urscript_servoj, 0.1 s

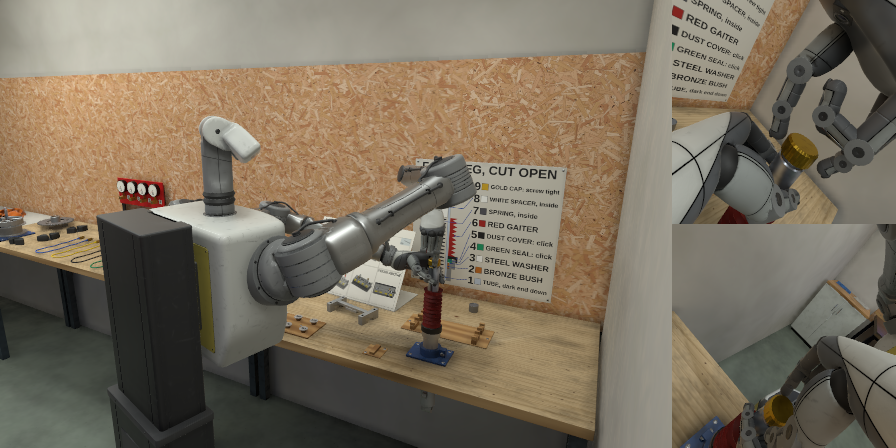R joints 105 36 -94 74 127 -115 -156, 640 -157 301, 0 0 -100, -85 -53 0, 23, tips 14 23 134, 16 79 136, 7 46 80, -11 44 71. L joints 74 35 -80 83 -76 6 -128, 637 -171 241, -23 -88 -40, -97 26 0, 2, tips 16 -37 133, 18 -61 135, 7 -49 69, -11 -47 61. Torso joints 692. Base. Camera -460 -852 741, 69 68 -26, 70 -71 0
servoj([1.8304, 0.6328, -1.6372, 1.2839, 2.2191, -2.0111, -2.7202]) # right
rq_move(197) # right
set_thumb([0.014, 0.023, 0.134]) # right
set_index([0.016, 0.079, 0.136]) # right
set_middle([0.007, 0.046, 0.080]) # right
set_ring([-0.011, 0.044, 0.071]) # right
servoj([1.2896, 0.6088, -1.4033, 1.4435, -1.3218, 0.1127, -2.2342]) # left
rq_move(250) # left
set_thumb([0.016, -0.037, 0.133]) # left
set_index([0.018, -0.061, 0.135]) # left
set_middle([0.007, -0.049, 0.069]) # left
set_ring([-0.011, -0.047, 0.061]) # left
set_torso([0.692])
set_base([0.000, 0.000, 0.0000])

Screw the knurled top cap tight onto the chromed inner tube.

rq_move(198) # right
set_index([0.016, 0.078, 0.135]) # right
set_middle([0.007, 0.047, 0.080]) # right
set_ring([-0.011, 0.043, 0.070]) # right
servoj([1.2896, 0.6102, -1.4041, 1.4451, -1.3226, 0.1108, -2.2332]) # left
rq_move(255) # left
set_thumb([0.015, -0.040, 0.133]) # left
set_index([0.018, -0.056, 0.133]) # left
set_middle([0.007, -0.048, 0.070]) # left
set_ring([-0.011, -0.046, 0.062]) # left
set_base([0.000, 0.000, -0.0001])
